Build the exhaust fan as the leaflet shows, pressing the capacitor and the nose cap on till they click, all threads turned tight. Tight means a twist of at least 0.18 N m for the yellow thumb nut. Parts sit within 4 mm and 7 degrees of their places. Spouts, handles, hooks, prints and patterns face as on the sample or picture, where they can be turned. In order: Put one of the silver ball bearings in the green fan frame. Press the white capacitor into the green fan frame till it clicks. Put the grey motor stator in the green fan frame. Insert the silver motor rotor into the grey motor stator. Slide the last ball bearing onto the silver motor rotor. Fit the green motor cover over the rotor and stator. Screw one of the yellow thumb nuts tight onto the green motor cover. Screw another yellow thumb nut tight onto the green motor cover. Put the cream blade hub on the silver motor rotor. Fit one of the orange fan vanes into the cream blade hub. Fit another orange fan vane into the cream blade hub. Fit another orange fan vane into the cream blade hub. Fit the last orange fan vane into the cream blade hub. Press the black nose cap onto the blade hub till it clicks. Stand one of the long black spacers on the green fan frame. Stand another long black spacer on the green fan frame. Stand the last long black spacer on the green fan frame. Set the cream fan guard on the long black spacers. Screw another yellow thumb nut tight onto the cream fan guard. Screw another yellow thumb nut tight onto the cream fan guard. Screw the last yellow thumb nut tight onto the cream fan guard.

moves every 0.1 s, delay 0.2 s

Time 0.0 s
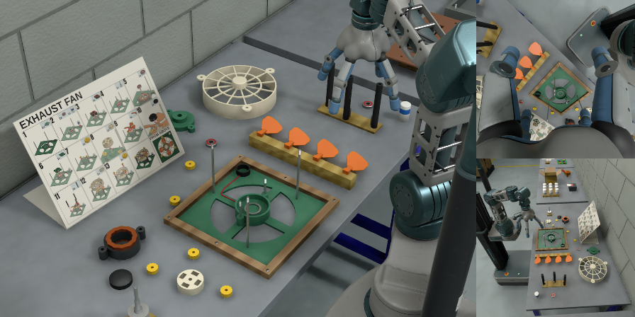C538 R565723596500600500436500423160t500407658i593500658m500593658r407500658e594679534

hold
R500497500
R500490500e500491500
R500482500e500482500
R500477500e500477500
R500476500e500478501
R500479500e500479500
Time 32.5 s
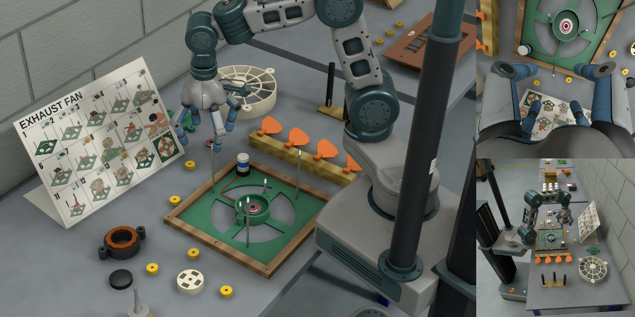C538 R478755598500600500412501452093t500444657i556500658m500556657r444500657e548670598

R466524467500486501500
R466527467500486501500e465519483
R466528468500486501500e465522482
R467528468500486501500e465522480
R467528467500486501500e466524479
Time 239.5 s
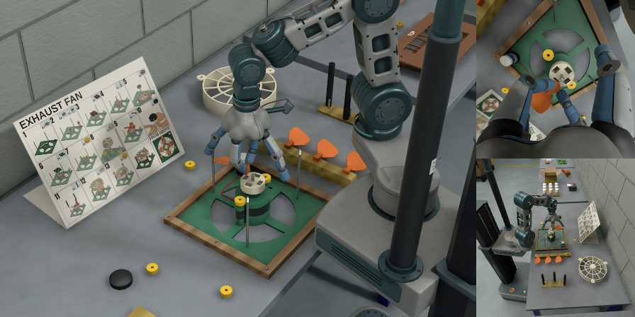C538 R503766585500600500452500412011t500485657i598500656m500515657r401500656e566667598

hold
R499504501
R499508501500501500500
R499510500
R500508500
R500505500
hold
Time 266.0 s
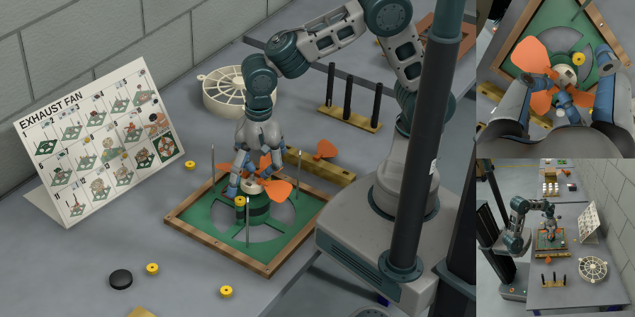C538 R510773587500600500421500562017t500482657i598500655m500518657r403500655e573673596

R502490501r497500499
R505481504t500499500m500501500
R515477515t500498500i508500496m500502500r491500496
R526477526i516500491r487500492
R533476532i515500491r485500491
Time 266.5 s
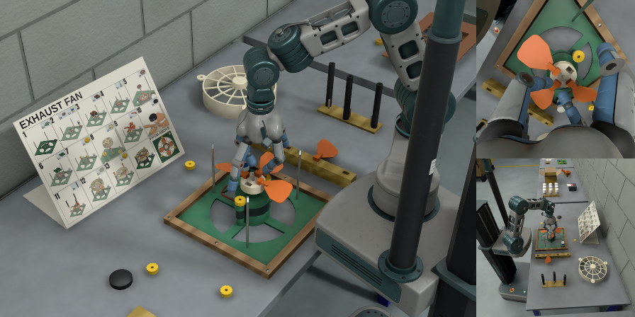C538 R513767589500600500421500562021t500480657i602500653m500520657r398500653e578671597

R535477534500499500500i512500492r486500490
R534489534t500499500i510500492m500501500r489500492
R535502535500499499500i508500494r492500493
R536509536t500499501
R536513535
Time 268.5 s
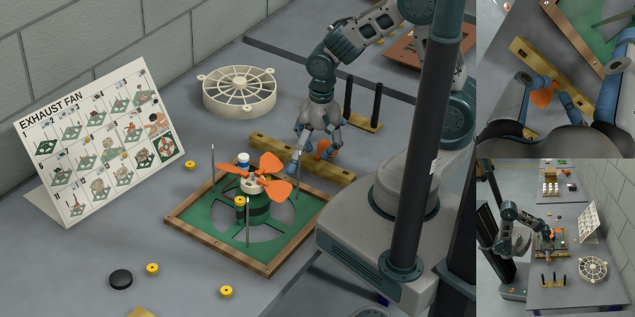C538 R548788624500600500420500560026t500477658i624500638m500522657r376500638e594671603

R500505500
hold
hold
R500501500t500506500m500496501
hold
R500502500t500506500m500495500
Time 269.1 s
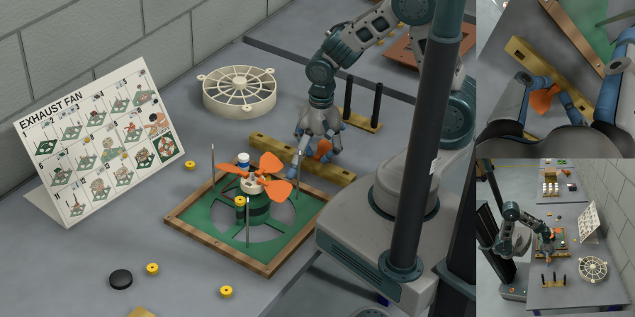C538 R548791624500600500420500560025t500478658i624500638m500522657r376500638e592672604

R500503500t500506500m500494500
Rt500506500m500494500
Rt500503500m500499500
Rt500503498m500495497
Rt500506496i497500503m500490494r503500503
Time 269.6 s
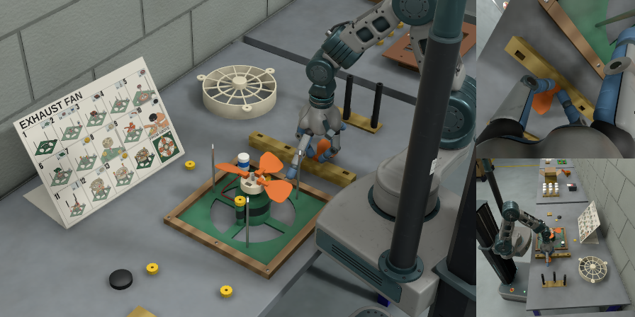C538 R549791624500600500420500560012t500486659i624500638m500517659r376500638e592672604

R500502501t500507496i493500506m500488494r507500506
R500496501i493500506r507500506
R500489500i493500506r507500506
R499481500500499500500i493500505r507500505
R499475499500498500500i493500505r507500505
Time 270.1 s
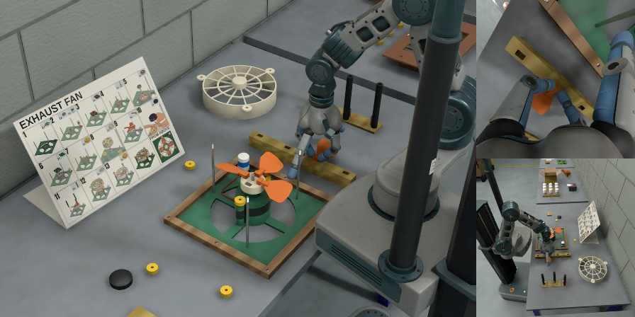C538 R549790624500600500420500560011t500486657i618500644m500516657r382500644e592672604

R498464498500496500500i493500505r507500505
R497453497500494500500i493500505r507500505
R494447495500489500500
R492448492500484499500i498500501r502500501
R487459487500474499500i502500499r498500499
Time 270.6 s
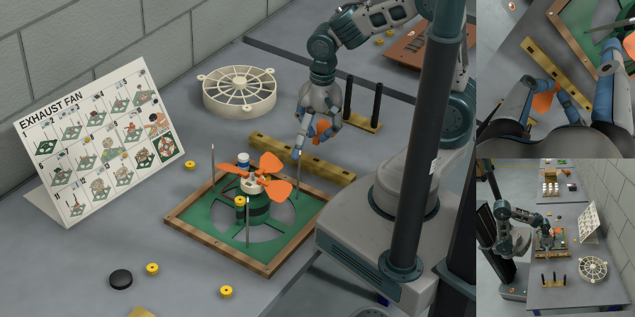C538 R547771623499600500415499553011t500486657i608500651m500516657r392500651e602668599

R483473483500466499500
R480487480499460499500r501500500
R479496479499458499500r500500499
R479500479500458500500
R479501479500459500500r504500502
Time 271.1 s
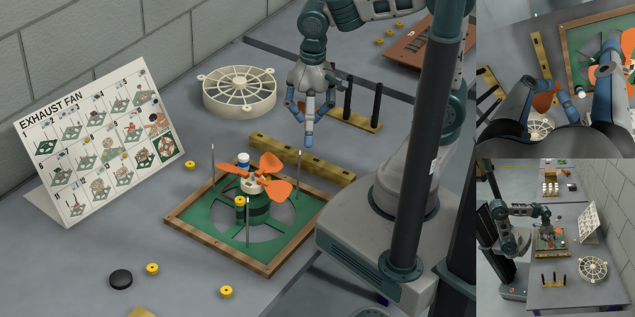C538 R538756614500600500400500491011t500486657i608500651m500516657r393500651e604666599

R480500479500459500500r508500504
R479500479500458500500
R479500479499458500500r507500503e483502499
R480500479499459500500
R481500480500459501500
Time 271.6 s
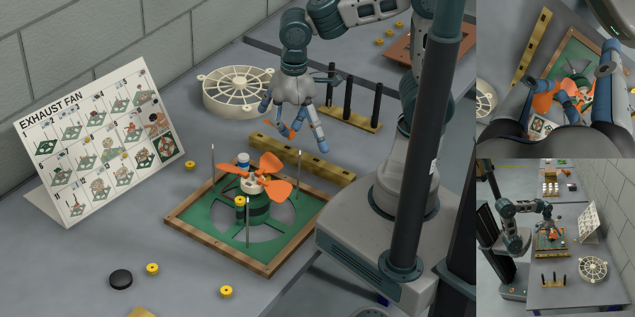C538 R528756604500600500429501430011t500486657i608500651m500516657r399500654e597666601

R479500480500458501500
R479500480500458500500
R480499479500458500500
R480499479500459501500
R480502479500459501500
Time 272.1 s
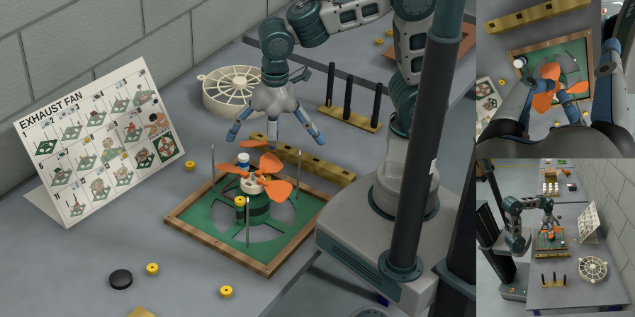C538 R517756592500600500506500400011t500486657i608500651m500516657r402500655e584667600

R480511480500458500500
R480521480500459500500
R482525482500465500500
R487522486500472501500
R493513492500483501500
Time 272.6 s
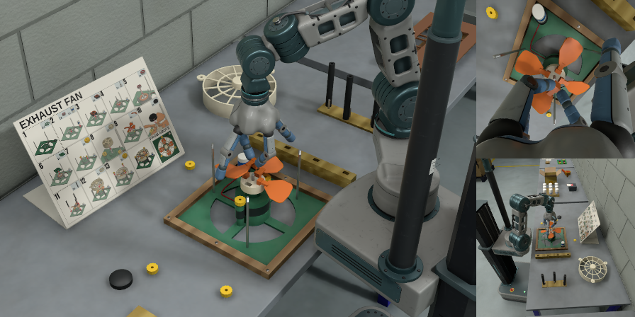C538 R507762582500600500567500426011t500486657i608500651m500516657r402500655e573669598

R498505498
hold
hold
hold
R500503499
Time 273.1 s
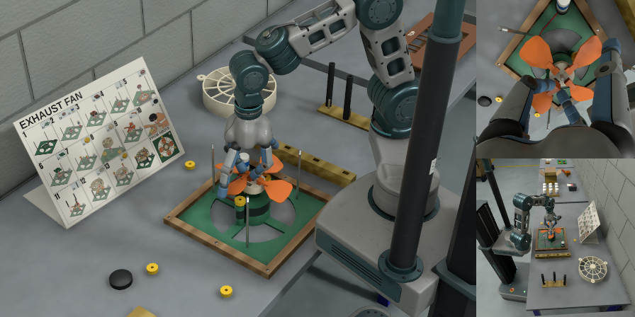C538 R504766579500600500581500442011t500486657i608500651m500516657r402500655e567670596

R499507499500499500500
R499510500
R500509500e498505498
R501505500
hold
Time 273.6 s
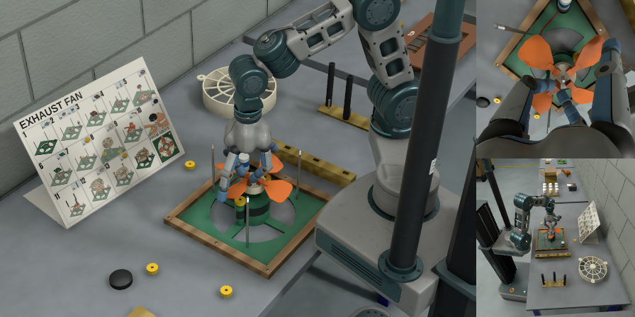C538 R504770579500600500582500442011t500486657i608500651m500516657r402500655e566670596

hold
R500503501
R501506501
R501508501
R500508501
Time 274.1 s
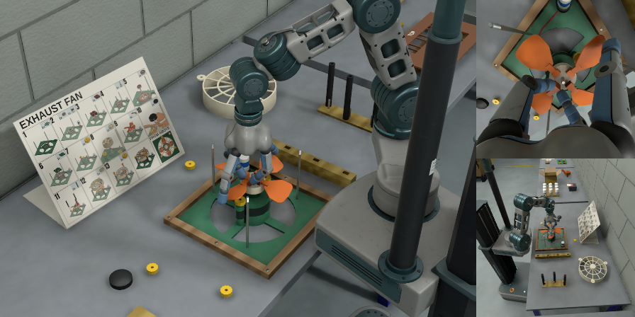C538 R504771579500600500582500442011t500486657i608500651m500516657r402500655e566671596

R500505500
R500502500
hold
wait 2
R500500501499504500500
R499499501499507500500t500505497m500492496
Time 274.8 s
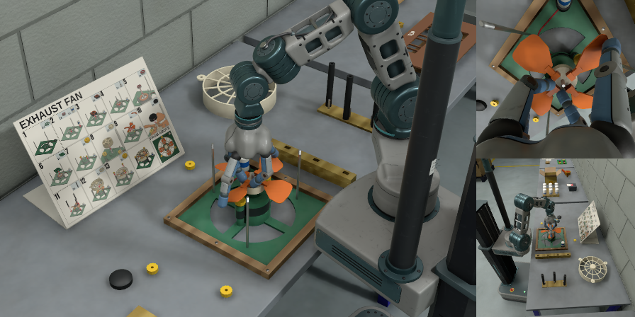C538 R504773579500600500582500442011t500486657i609500651m500516657r402500655e565672595

R499499501500505500500t500502499m500497499
Rt500499500m500501500
Rt500497500m500503500
Rt500495500m500505500
hold
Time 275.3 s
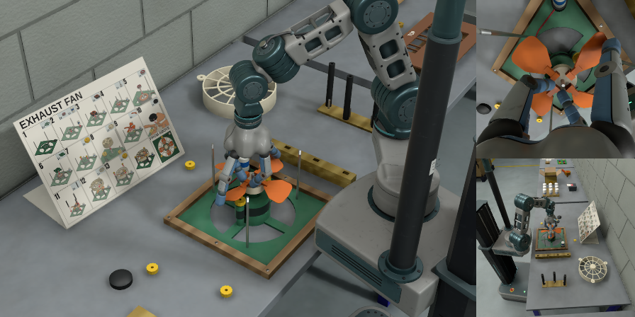C538 R504773579500600500578500437012t500486657i609500651m500517658r402500655e565672596

Rt500496500i505500496m500502500r491500496
R500498500i510500492r486500492
R500491500t500498500i510500492r481500489
R500481500i509500492r483500488
R500471500r487500490
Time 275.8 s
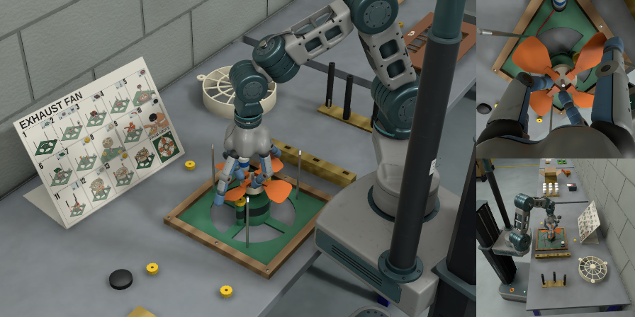C538 R504773579500600500578500437022t500480657i613500648m500521658r396500652e565672596

R500466500i505500495
R500470500r496500496
R500478500
R500488500
hold
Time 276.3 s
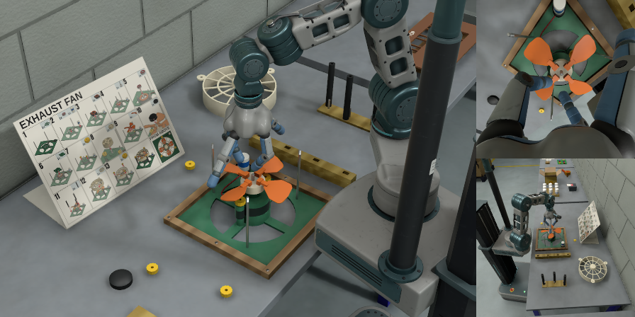C538 R504757579500600500578500437024t500479657i623500639m500521658r377500639e571669597

R500499500
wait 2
Rt500490504i496500504m500510504r504500503
Rt500466507i487500511m500534507r513500510
Rt500444504i477500516m500557504r523500516
Rt500442496i474500515m500561496r525500515
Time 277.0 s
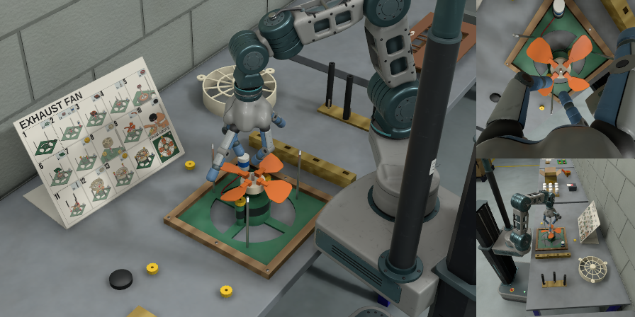C538 R504755579500600500578500437027t500477658i623500639m500523658r377500639e571669598

Rt500460493i481500510m500543493r519500510
hold
Rm500509497
hold
R498500499500501500500
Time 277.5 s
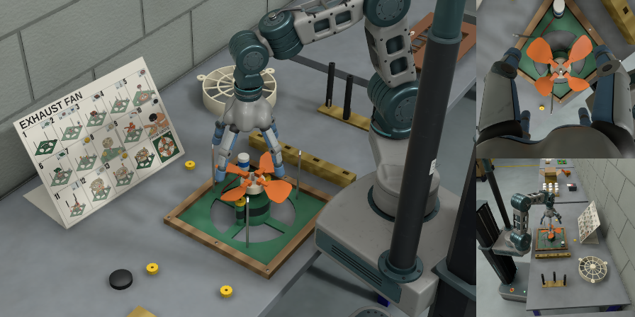C538 R504755579500600500578500437160t500408658i595500657m500590659r405500657e571669597

R490498493500503500500
R480496486500506500500t500506500i493500501m500494500r507500501
R468499477500510500500t500512500i487500501m500488500r513500501
R460505471500512500500i488500500r512500500
R457512468500513500500t500510499i490500499m500490499r510500499
